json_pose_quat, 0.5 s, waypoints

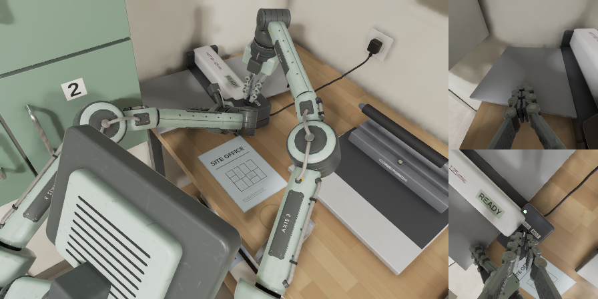R 732 -168 118, 10 11 -99, -36 -92 -14, 8. L 694 -3 48, 54 69 -49, 82 -55 13, 0. Camera -13 -173 724, 65 6 -76, 15 -99 6
{"right": {"position": [0.732, -0.168, 0.118], "rotation": [0.062, -0.979, 0.187, -0.041], "gripper": 0.008}, "left": {"position": [0.694, -0.003, 0.048], "rotation": [0.188, -0.747, -0.434, -0.468], "gripper": 0.000}}

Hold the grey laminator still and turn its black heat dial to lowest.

{"right": {"position": [0.733, -0.169, 0.117], "rotation": [0.062, -0.979, 0.189, -0.041], "gripper": 0.020}, "left": {"position": [0.694, -0.003, 0.043], "rotation": [0.187, -0.750, -0.435, -0.463]}}
